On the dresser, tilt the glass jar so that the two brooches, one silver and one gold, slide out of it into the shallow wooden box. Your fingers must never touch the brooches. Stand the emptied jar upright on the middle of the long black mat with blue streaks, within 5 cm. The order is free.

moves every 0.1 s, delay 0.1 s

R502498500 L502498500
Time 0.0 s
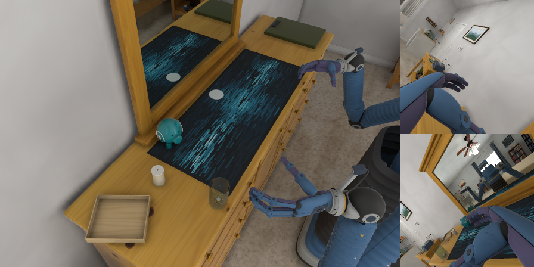C548 R628685491445506417416497555116t515473639i523611642m506611642r489611637e736791536 L549656352427499569569503573116t515527639i523389642m506389642r489389637e620777316

R502495500e502495503 L502494500e496501515
R502487500e506485508 L503487500e489497536
R502478501500500501500e509474512 L503478500500500501500e486489549
R502473501e509469512 L502473500e485481550
R502473500e507469511 L502472501e486477546
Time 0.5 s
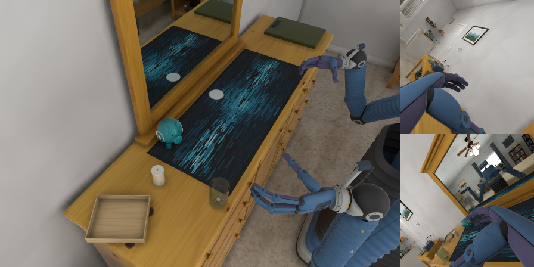C548 R629677491445506417416496555116t515473639i523611642m506611642r489611637e738782541 L549648352427499569569503573116t515527639i523389642m506389642r489388637e614772332

R501476500e507471509 L501475501e489477543
R501482500e511475506 L500481501e495481542
R501490501e514482502 L500489501e500488540
R501497501e511492501 L501496501e501495528
Le500500512
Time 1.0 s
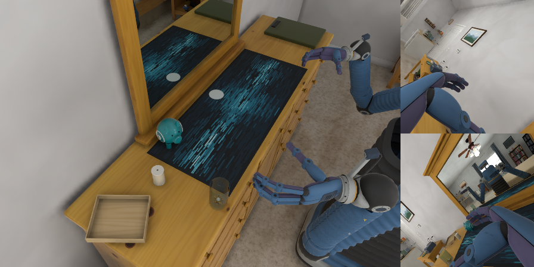C548 R628670491445506417416496555116t515473639i523611642m506611642r489611637e743770544 L549640352428499569569503572116t515527639i523389642m506389642r489388637e611763352

L501499500
R501497500500500500500
R502497500
L501499501499500499500
L495508503497499498500
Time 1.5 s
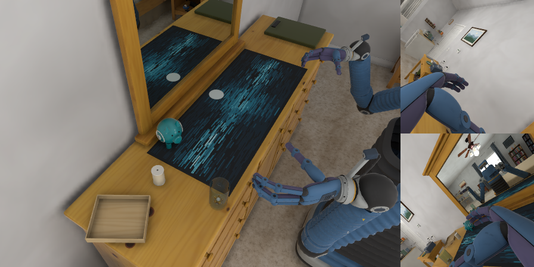C548 R628670491445506417416496555116t515473639i523611642m506611642r489611637e743770545 L548641352427500569569503573116t515527639i523389642m506389642r489388637e610764352

L489519505495498496500
L487531508493497495500
L488539510491497494500
L491545511491497493500
L495548511491497493500e541527497
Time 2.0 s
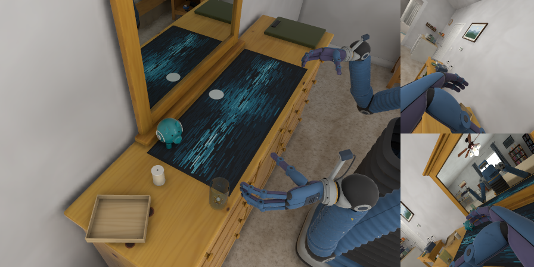C548 R628670491445506417416496555116t515473639i523611642m506611642r489611637e743770545 L542660356425516564566506575116t515527639i523389642m506389642r489388637e622773351

L499550512492497494500e545528498
L501550512492497494500e546527499
L503551512492497494500
L504549513491497494500
L506550513491497494500
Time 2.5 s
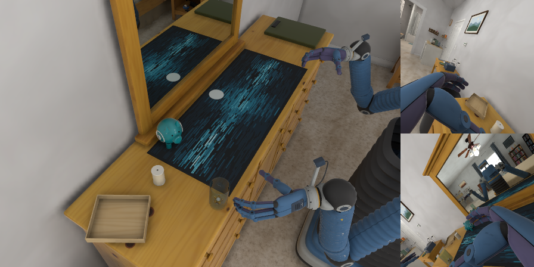C548 R628670491445506417416496555116t515473639i523611642m506611642r489611637e743770544 L541688362424533556562511577116t515527639i523389642m506389642r489388637e646786350

L506549513491498494500e545517499
L506548512492497494500e543512479
L506545511492497493500e537507469
L505539510492497494500e528505480
L503532509492498494500e520504495
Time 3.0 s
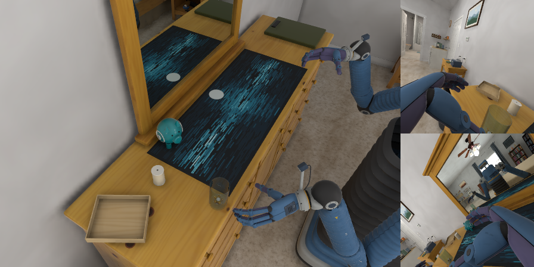C548 R629670491445506417416496555116t515473639i523611642m506611642r489611637e743770544 L544714367426549546560516579116t515527639i523389642m506389642r489388637e667792343

L501526508493498494500e512503500
L500518507494498495500
L500509503
hold
hold
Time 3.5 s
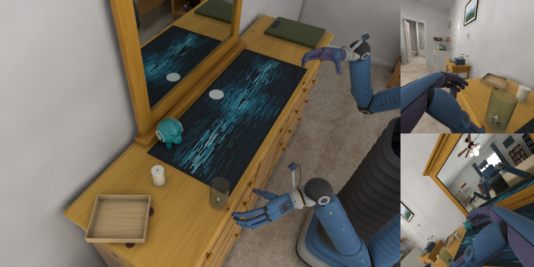C548 R628670491445506417416496555116t515473639i523611642m506611642r489611637e743770544 L544723370429558539559519579116t515527639i523389642m506389642r489388637e670793343

hold
hold
hold
L502497500
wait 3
L493505508t500497501i500504500m500503500r500503500
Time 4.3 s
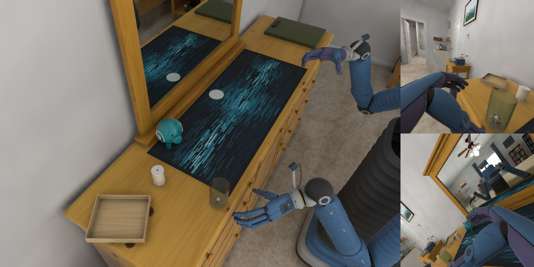C548 R628670491445506417416496555116t515473639i523611642m506611642r489611637e743770544 L544723370429558540559519579116t515527639i523389642m506389642r489388637e670793343

L484512516t500496502i500505500m500505500r500505500e497501507
L476516522i500505500m500505500r500505500e493499500
L473517523t500496501i500505500m500505500r500505500e488496491
L473516522t500495501i500505500m500505500r500505500e487496496
L475514520t500494501i500505500m500505500r500505500e488498506
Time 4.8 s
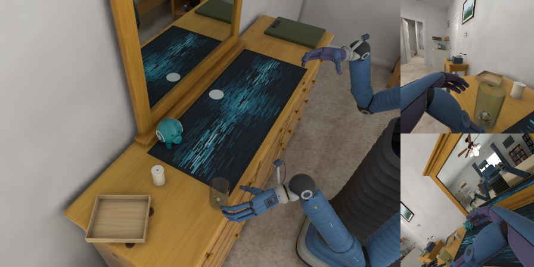C548 R628670491445506417416496555116t515473639i523611642m506611642r489611637e743770544 L533731379429558539559519579110t515521641i523397642m506396642r490395637e667792343

L478509517500501501500t500494500i500505500m500505500r500505500
L481506514i500505500m500505500r500505500
L485503510t500496500i500505500m500505500r500505500
L489501507t499497503i500505500m500505500r500505500
L494499504t499495500i500505500m500505500r500505500
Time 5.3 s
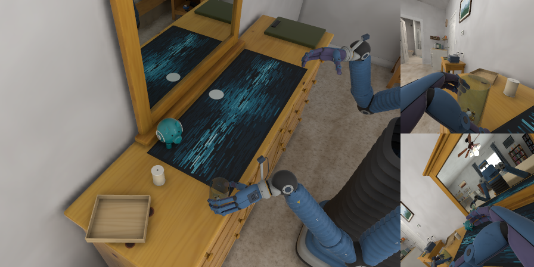C548 R628670491445506417416496555116t515473639i523611642m506611642r489611637e743770544 L523735387429558540559519578093t515513642i523405642m506404642r490404637e661791347

Lt500498500i500505500m500505500r500505500
Lt500497498i500505500m500505500r500505500
Lt500498499i500505500m500505500r500505500
Lt500495498i500505500m500505500r500505500
Lt500495499i500505500m500505500r500505500
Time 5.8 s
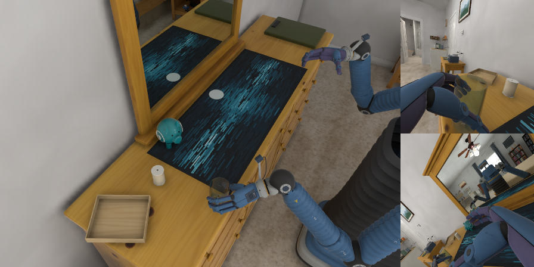C548 R629670491445506417416496555116t515473639i523611642m506611642r489611637e743770544 L522736388429557540559519578082t515510642i523413642m506412642r490412637e660791348

Lt501500500i500501500m500501500r500505500
Lt501488504i500507500m500504500r500504500
Lt501474506i499514499m500507499
Lt501463506i499520497m500511498r500505499
Lt500467504m500512497r500506499
Li498522496m500513497r500507499
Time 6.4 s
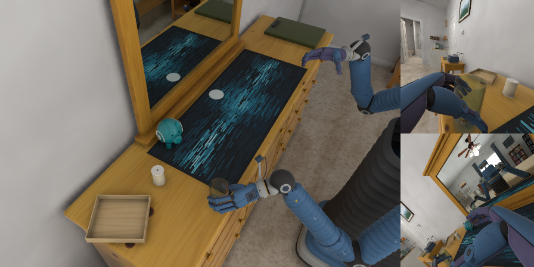C548 R628670491445506417416496555116t515473639i523611642m506611642r489611637e743770544 L522735388428557540559519578073t515502645i523415642m506413642r490415638e660791348

Lt500473502
Lt500473502
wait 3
L501499499
hold
hold
Lt500474502
hold
hold
L498487498e489497499
L494475496499500500500e477493498
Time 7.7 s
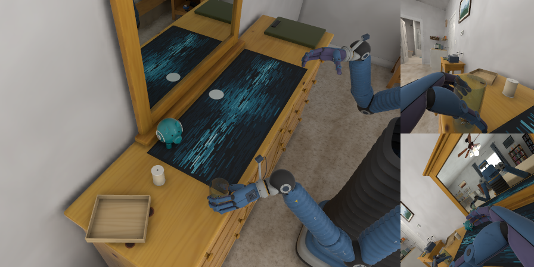C548 R629670491445506417416496555116t515473639i523611642m506611642r489611637e743770544 L521734387429558540559519578072t514502644i522415642m506413642r489415638e658791348

L484466491495501499500e462485491
L475465487490504498500e453478481
L466468483486506498500e450472471
L461476481483506497500e453469466
L456482479483506497500t500474502i499521496e457467465
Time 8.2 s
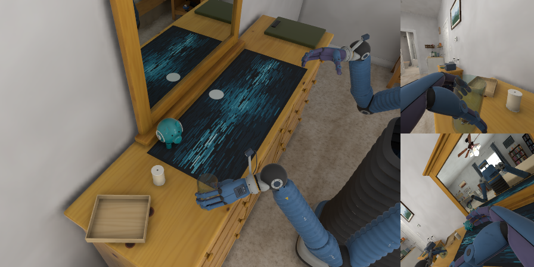C548 R628670491445506417416496555116t515473639i523611642m506611642r489611637e743770544 L507720380433567532565531569072t514502644i522415642m506413642r489415638e636779337

L454486478483507498500e462466466
L453490478483507498500e466467467
L453493477482507498500
L453496477483506498500
L452497478484506498500
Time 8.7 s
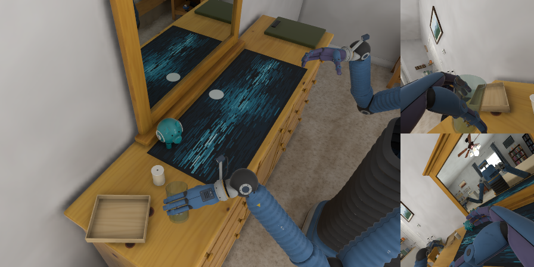C548 R628670491445506417417496555116t515473639i523611642m506611642r489611637e743770544 L484718369440577519574545550074t514503643i523415642m506413642r489415638e621765323

L452499479484507498500e474465480
L452501478483507498500e475465482
L453502477483506498500t501473504m500512498r501506500e476466487
L453504479484506498500e476467492
L454504479483507498500
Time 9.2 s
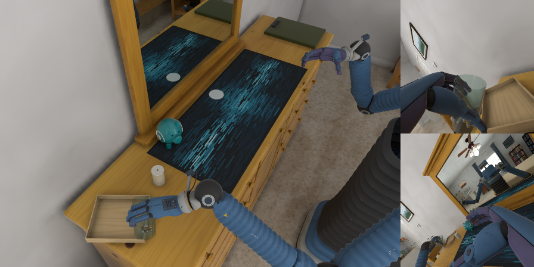C548 R628670491445506417417496555116t515473639i523611642m506611642r489611637e743770544 L458720356445584501581553527072t514502644i523415642m506413643r489415638e607746313

L455505480483507498500
L458506482483507499500t501476502m500512497r500507499
L463506484484506499500
L470505487486506499500
L476504491488505499500
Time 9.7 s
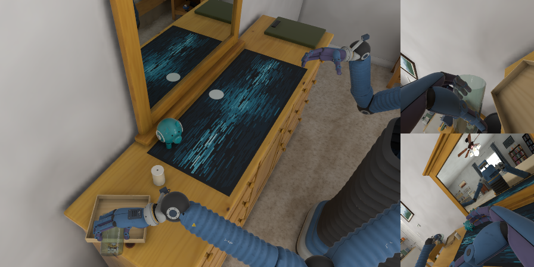C548 R628670491445506417416496555116t515473639i523611642m506611642r489611637e743770545 L434725344448583481585553499073t514502644i523415642m506414643r489416638e593728314

L482503493490504499500
L487501495492503499500
L494499498496502500500
hold
hold
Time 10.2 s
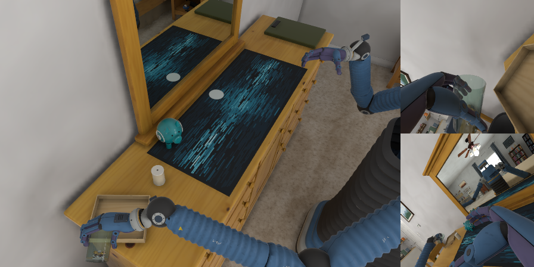C548 R628670491445506417416496555116t515473639i523611642m506611642r489611637e743770545 L428727341448582474586551490073t515502644i523415642m506414643r489416638e590723316

Lt500476503m500512498
hold
hold
hold
L502496502
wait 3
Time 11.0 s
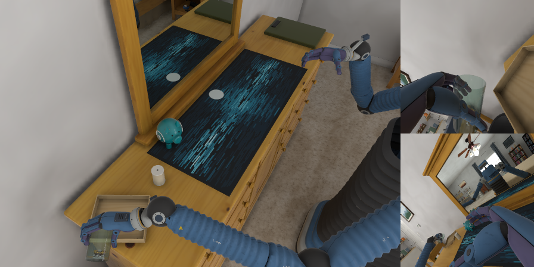C548 R628670491445506417416496555116t515473639i523611642m506611642r489611637e743770545 L428727341448582474585551490072t515502645i523416642m506414643r489416638e590724317

L501498501495502500500
L500501501491504499500
L500503502487505498500
L500505503484506498500
L499507504483506498500
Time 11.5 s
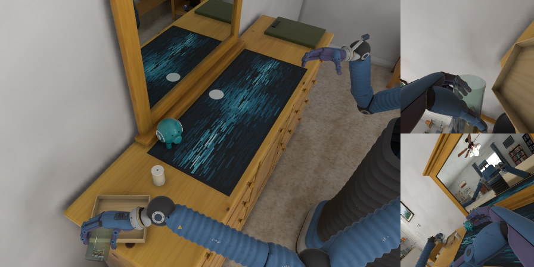C548 R628670491445506417416496555116t515473639i523611642m506611642r489611637e743770545 L427728341448578466585547478072t515502645i523416642m506414643r489416638e589722316

L499507505482506497500
L499505506483507497500
L499503505484507498500
L500502504486505498500
L501501505488504498500
